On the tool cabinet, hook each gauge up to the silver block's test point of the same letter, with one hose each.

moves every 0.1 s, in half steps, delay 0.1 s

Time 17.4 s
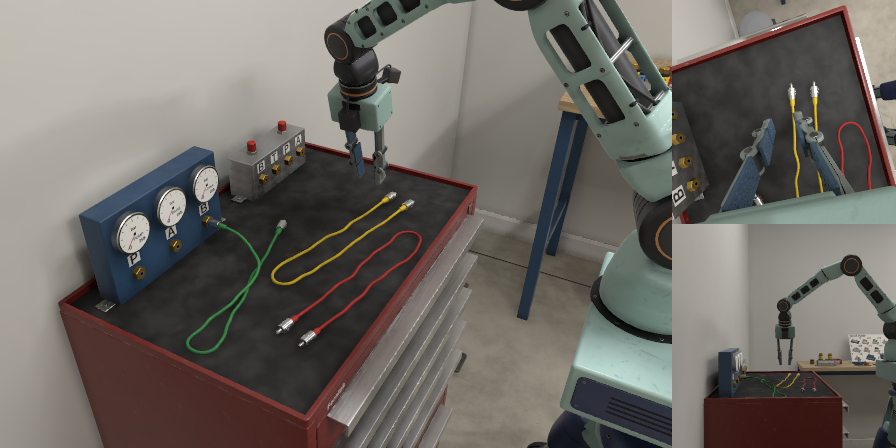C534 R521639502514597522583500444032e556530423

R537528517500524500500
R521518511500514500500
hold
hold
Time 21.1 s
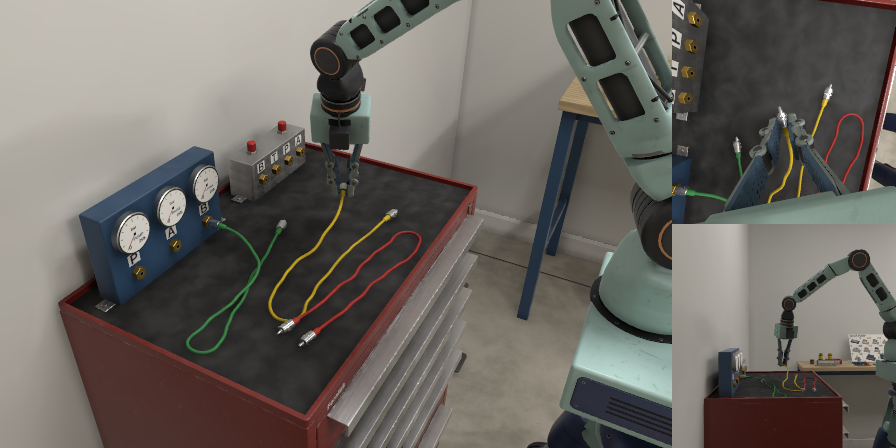C534 R503638484501597526600500499014e560526416

R432502436500462500500
R432502436500462500500
R435502437499462503500
R435500437499460503500
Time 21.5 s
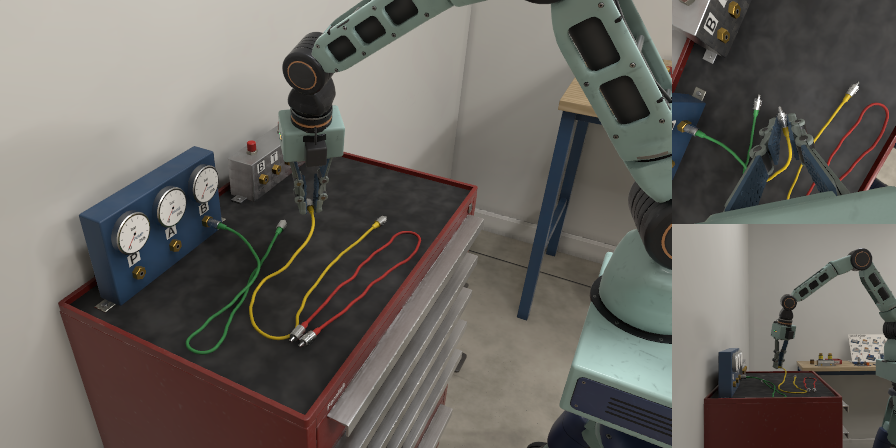C534 R490638471494596526597499524014e559527414

R436500439498460501500
R432502436498460501500
R433502438500462500500
R432502441501462502500
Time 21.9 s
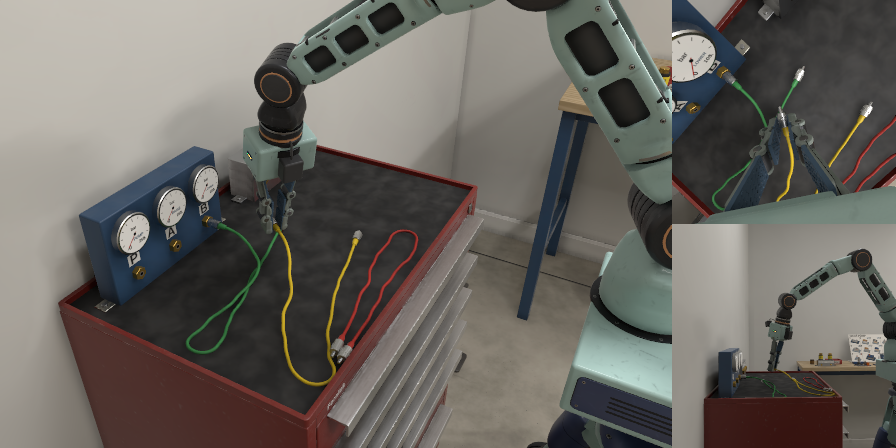C534 R476639458487597522586500551014e556528412

R429506443499462503500
R426512450498462501500
R422520466498462501500
R422526480498462501500
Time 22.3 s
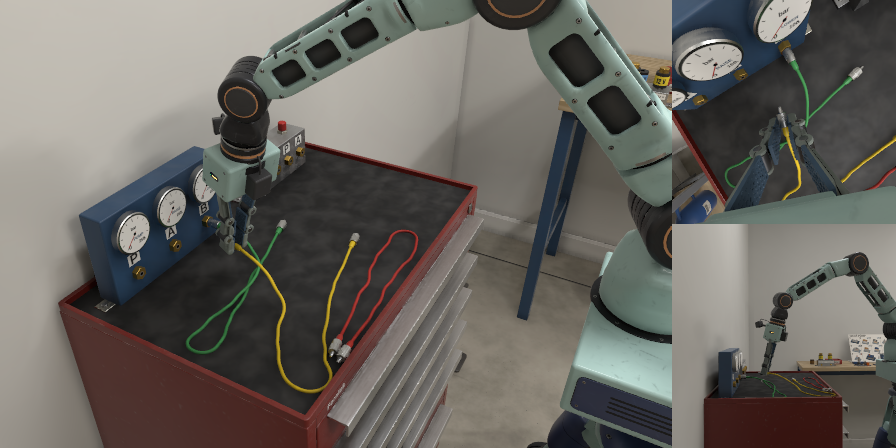C534 R458641446481597517565500576014e547535413

R435528498499466503500
R456522509499476503500
R479512508499486503500
R495504503
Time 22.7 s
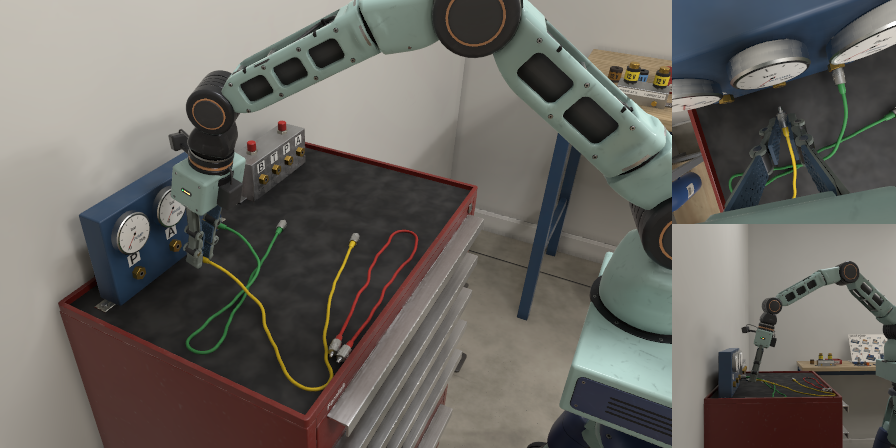C534 R447646446477597513550500586014e542542417

hold
hold
hold
hold
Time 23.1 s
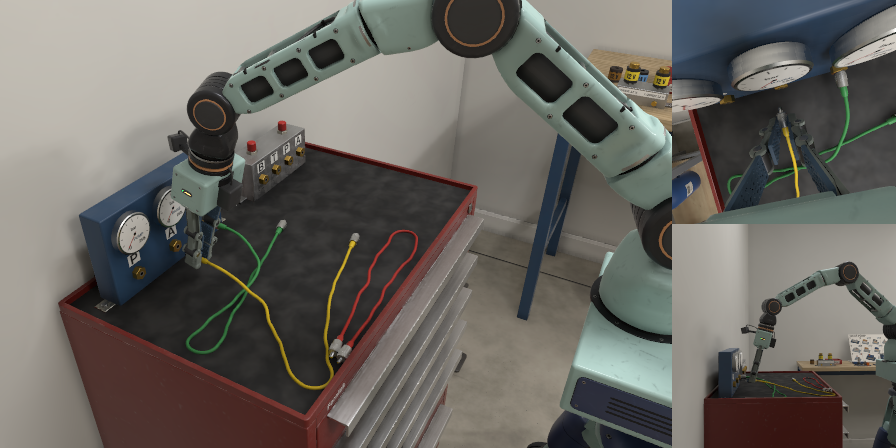C534 R447646446476596513549501587014e542543418

R497500507502500499500
R495500510
R492500514
R491500515
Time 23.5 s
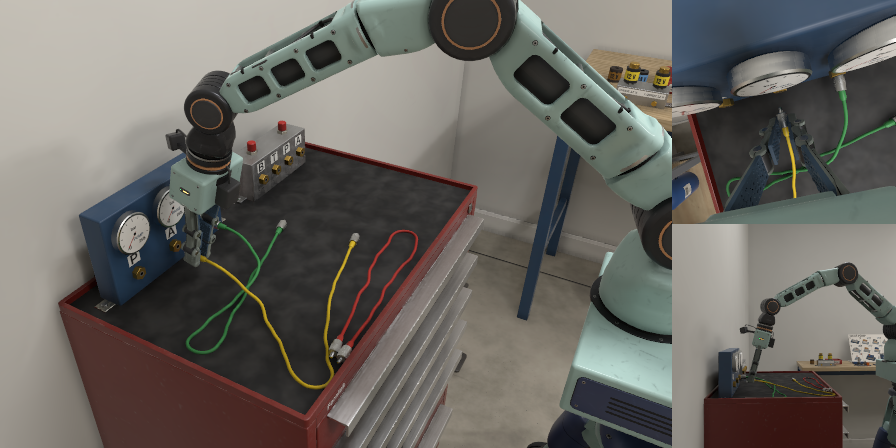C534 R446646448477596513549500587014e541544418

R489500516499498498500
R488500515
R484500512
R482500509501500502500
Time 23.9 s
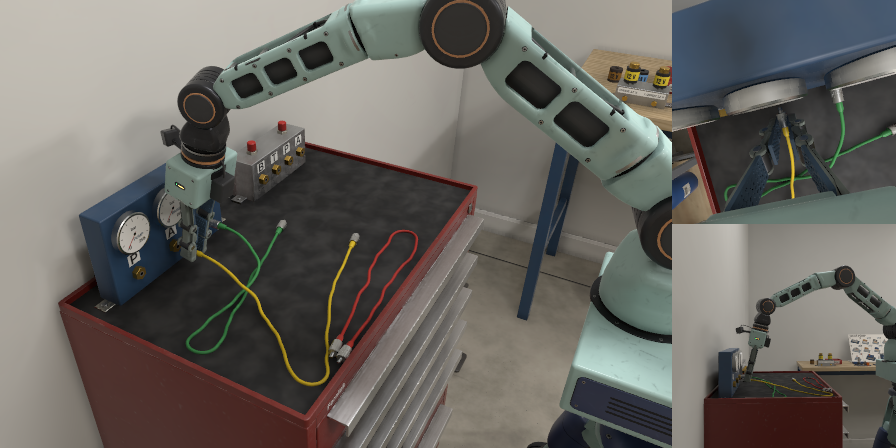C534 R444646451478597513549500587014e538548421

R482500509
R483498511502500503500
R478498514503500505500
R475496516504500510500
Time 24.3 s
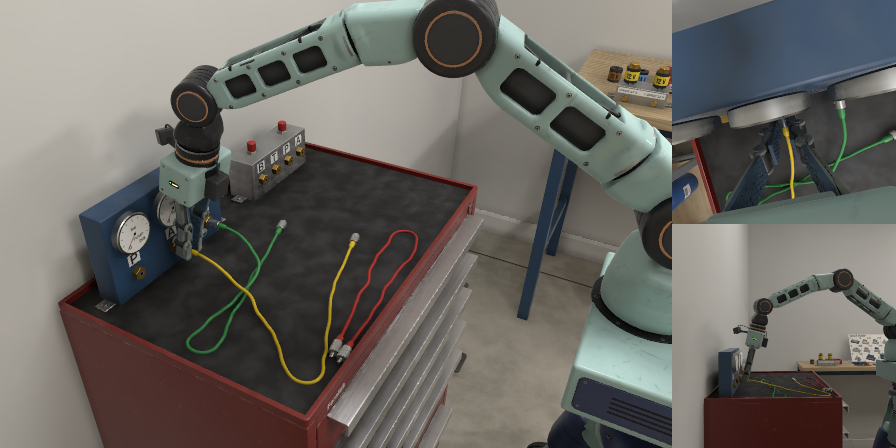C534 R442646452478597513549499587013e537550421

R471496518
R468494520505500511500
R466494521506500510500
R466494521
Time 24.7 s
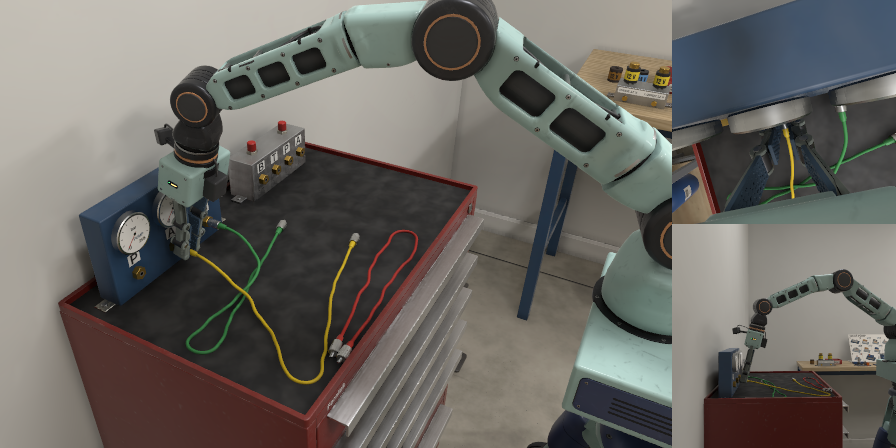C534 R441646453477597513549499587013e536551421

hold
hold
R480494513503500508500
R488496507501500506500
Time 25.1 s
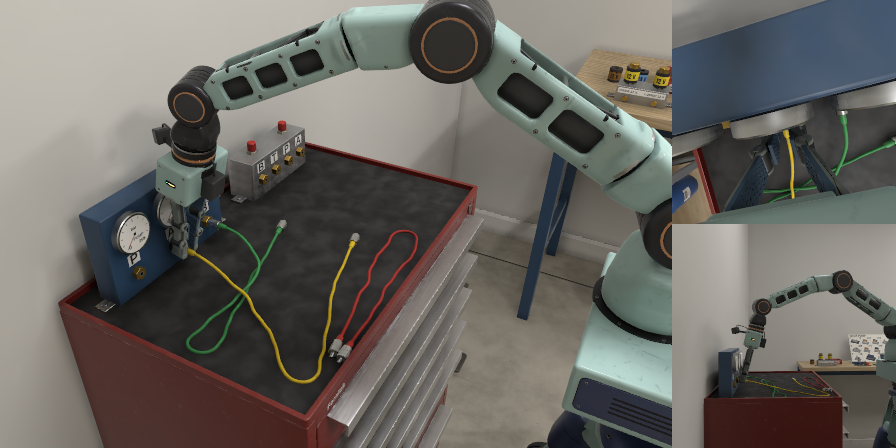C534 R441646453477596513549499587013e536552422

R495496503502500503500
R502498499501500502500
hold
hold
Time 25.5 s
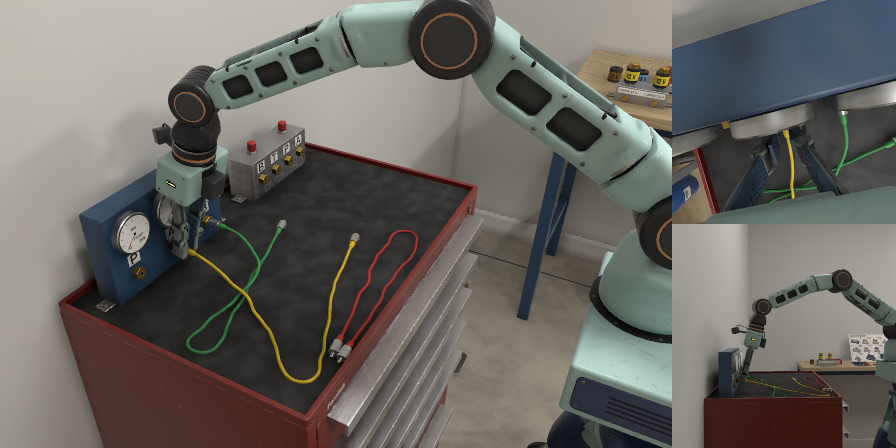C534 R441646453477596513549500587013e537550422

R502498499500500500519
hold
R500498500
hold
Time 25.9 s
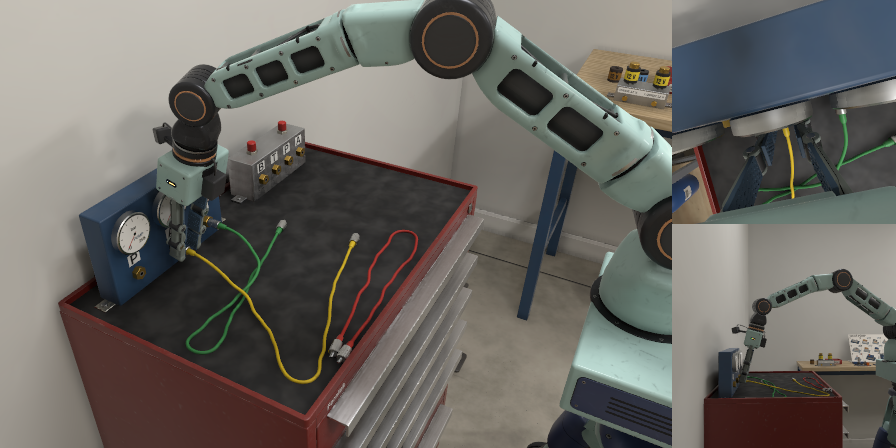C534 R441646453477596513549500587032e537550421

R500498500501502502500
R506482499501510502500
R512464497500520500500
R527450497500530500500
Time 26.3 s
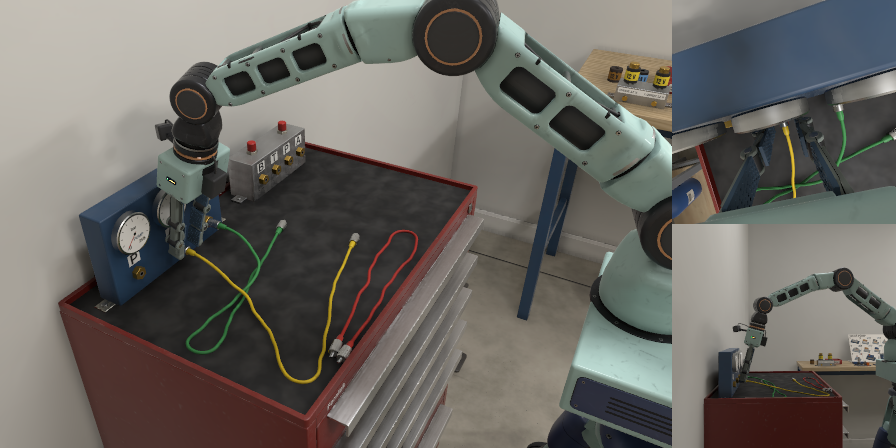C534 R442643453477596515553500585032e538549421

R543448501499536498500
R559460508501538497500
R573480516501540497500
R577496518500538500500
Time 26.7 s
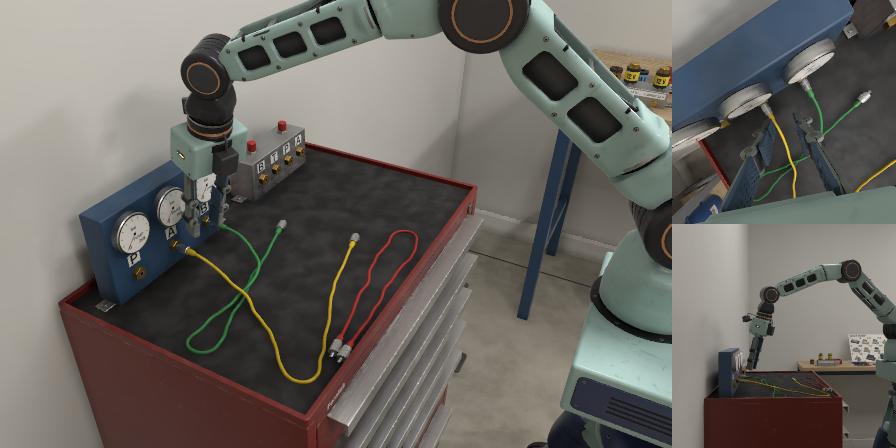C534 R452634453482596520574500567032e543540415

R578498520500538500500
R580498518501538497500
R578500520501538497500
R578502520499540498500
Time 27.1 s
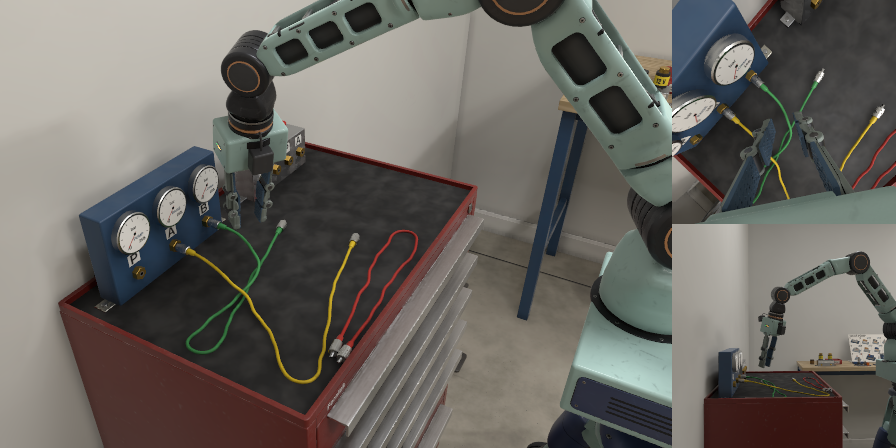C534 R469633457488596524590500544032e551532411

R578502520499540498500
R577502518501538497500
R577508518501538497500
R577512518499540498500
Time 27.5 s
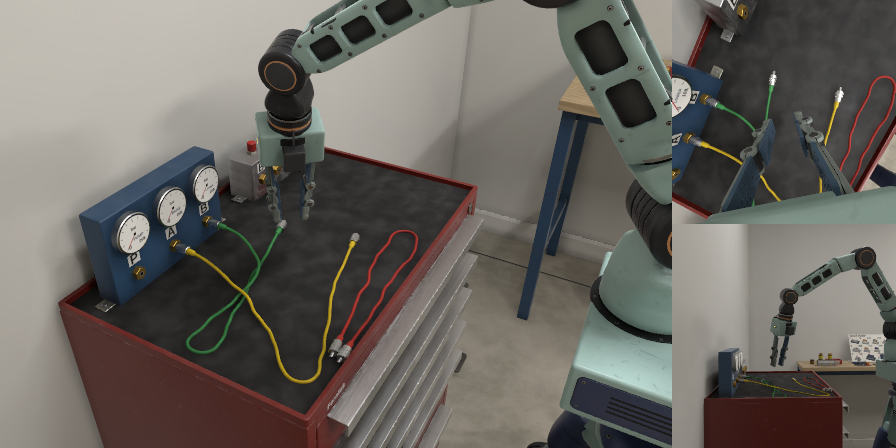C534 R486634461496596526599500516032e558526409

R575518519499538498500
R573526518501538497500
R567532517502538499500
R555532513500532500500
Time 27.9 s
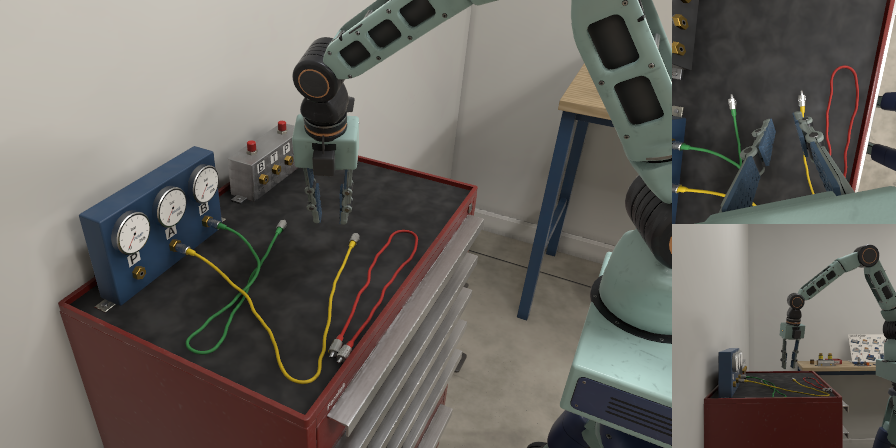C534 R502639465504597526599500487032e562524408

R543528508500526500500
R523516507
R507506500499504498500
R500500500
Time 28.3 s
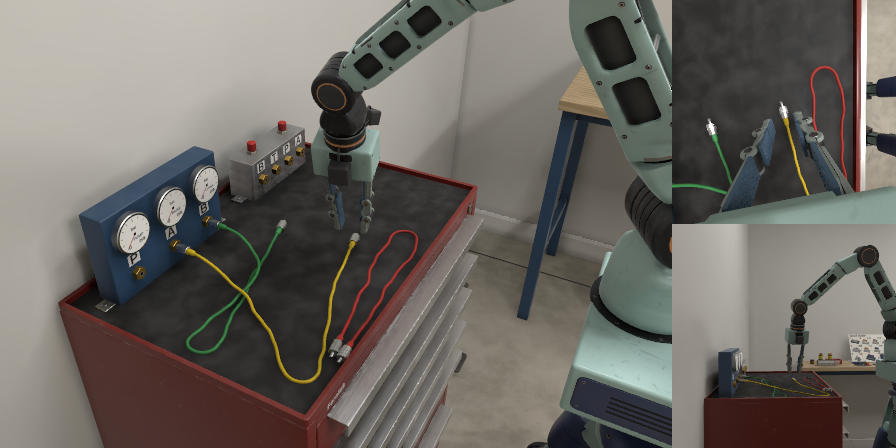C534 R510644467507597525596500471032e562524408

hold
R500502500500500500496
R500512504
R503524508
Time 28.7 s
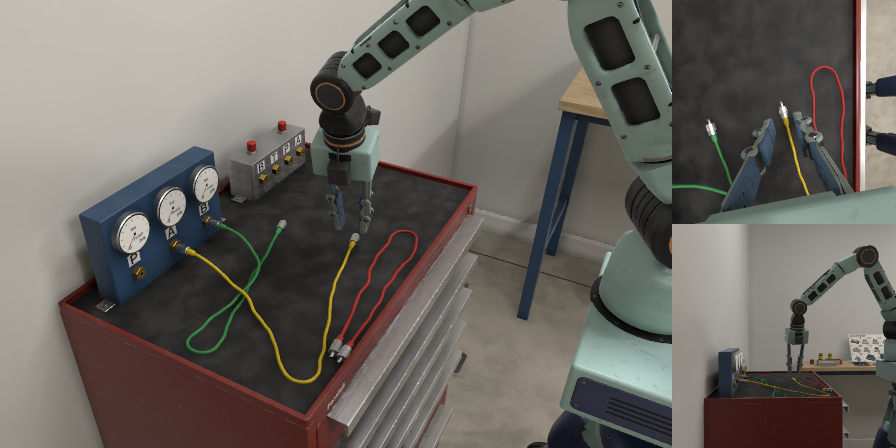C534 R510644467507597525596500471028e561524408

R501534509
R501538509
R501534506
R501526502
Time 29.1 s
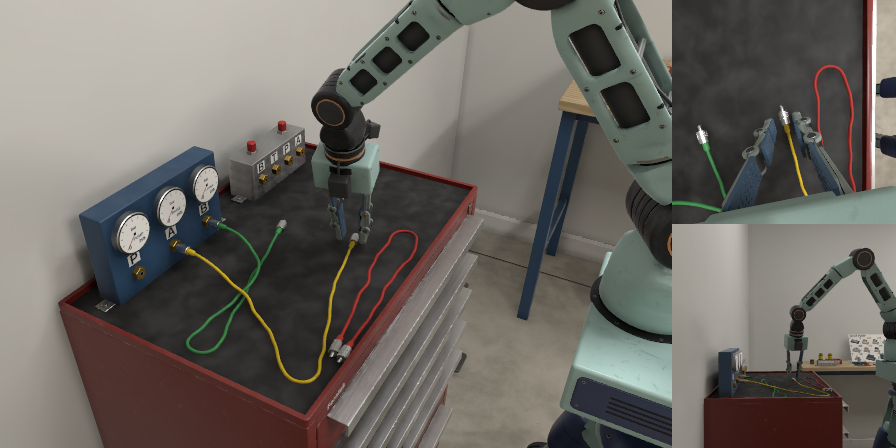C534 R510652469508597524596499471028e556527410

R500514500500502500500
hold
hold
R498502501500500500472
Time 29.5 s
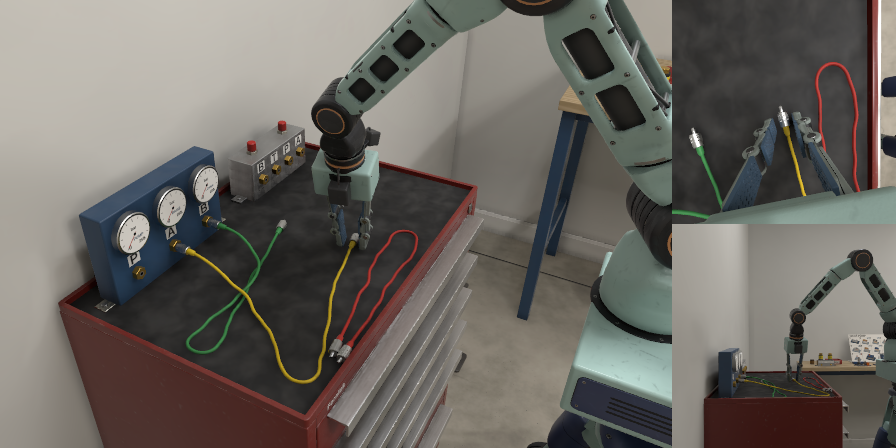C534 R510654469508597524596500471028e555528410

hold
hold
R503500501
hold
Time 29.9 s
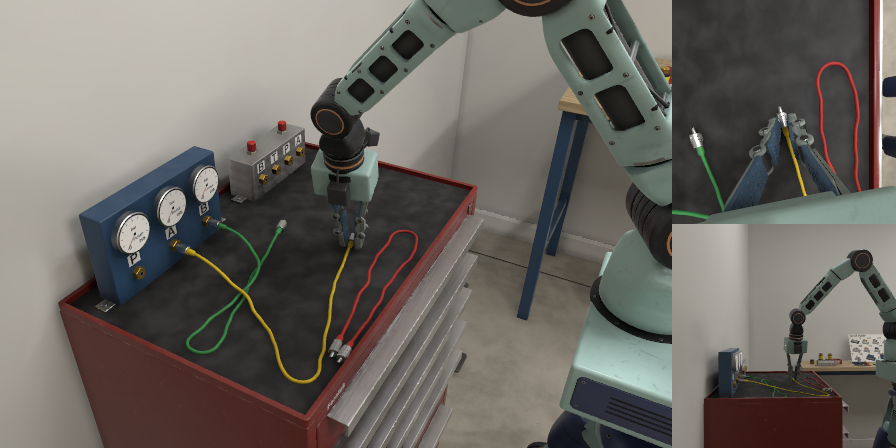C534 R510654469508597524596500471014e555528410

hold
hold
hold
hold
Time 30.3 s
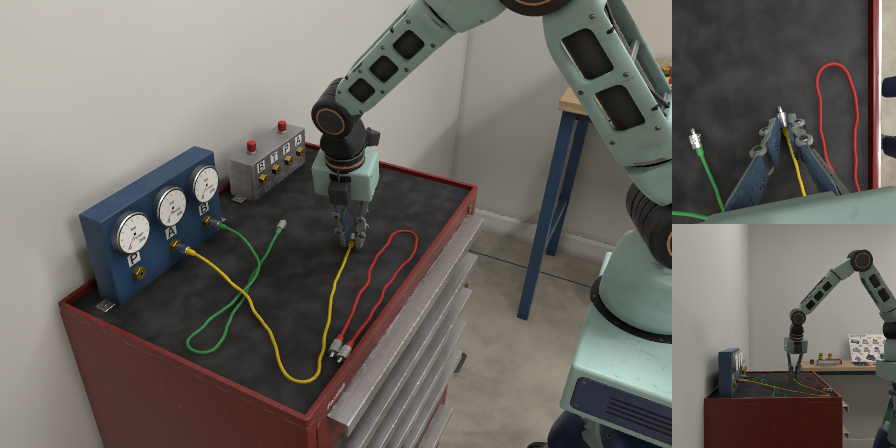C534 R510654469508597524596499471013e555528410

hold
R500480500500490500500
R498460501500478500500
R501442509500470500500
R499434522500466500500
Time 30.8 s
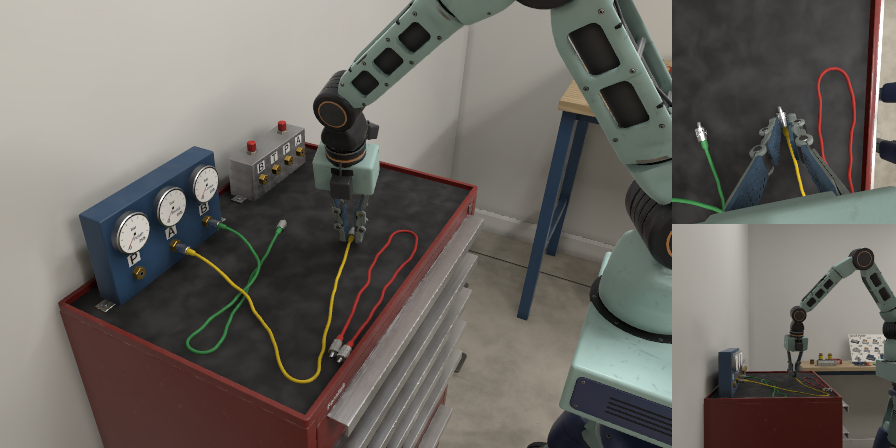C534 R510650469506597525598500478013e559526410

R496446543500462500500
R494466563500462500500
R494484577500462500500
R494498581500462500500
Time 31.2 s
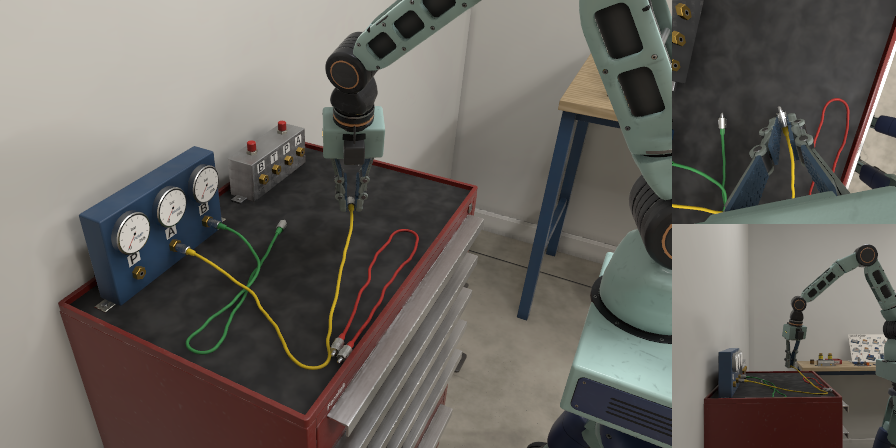C534 R510638480498597526600500509013e567522417

R494502581501460502500
R494502581499460503500
R496502580499460503500
R495502579501462502500
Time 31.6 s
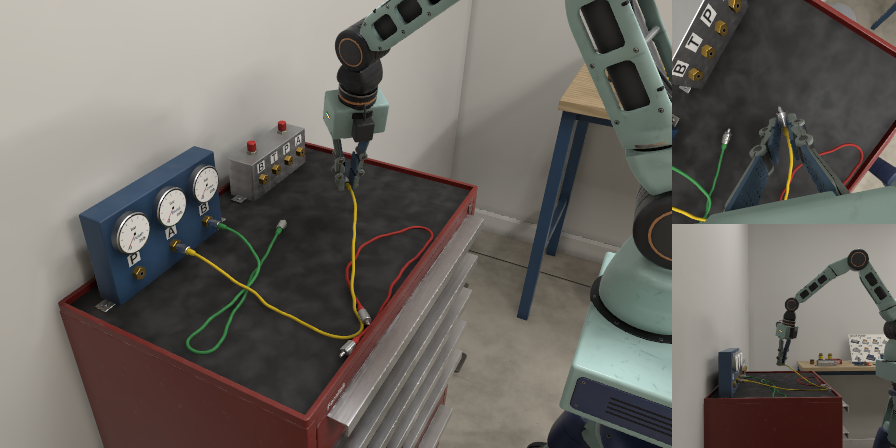C534 R509638498490597524593500538013e568525429

R492504578501462502500
R490504579500460500500
R486508579501460502500
R479514577501462502500
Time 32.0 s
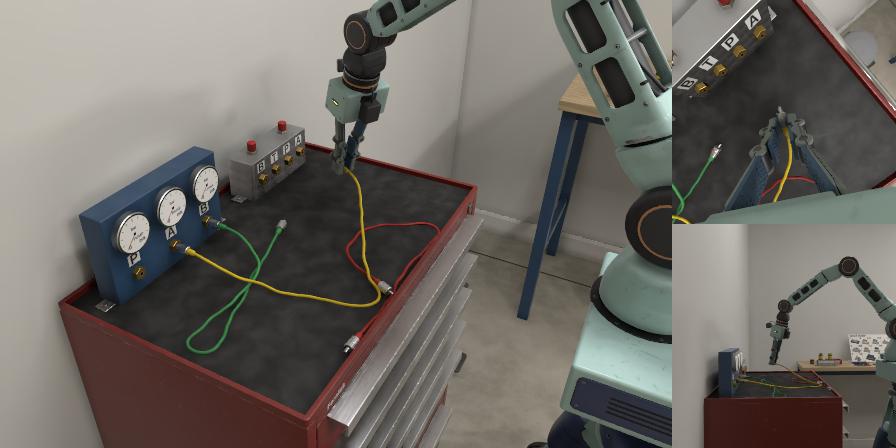C534 R507639513485597520580500560013e568530440

R471520570501462502500
R463524561501462502500
R462524545501468502500
R467522530501474502500
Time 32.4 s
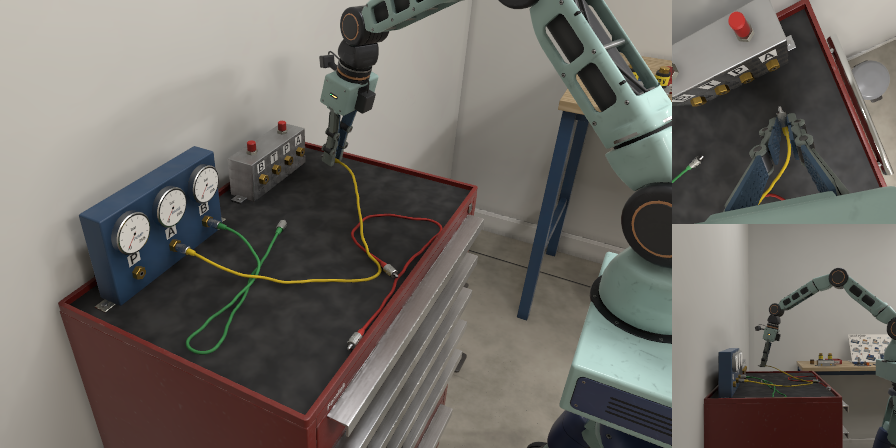C534 R501644530479597514557500582013e566544458

R481514514
R493504504501496502500
R500498500
hold
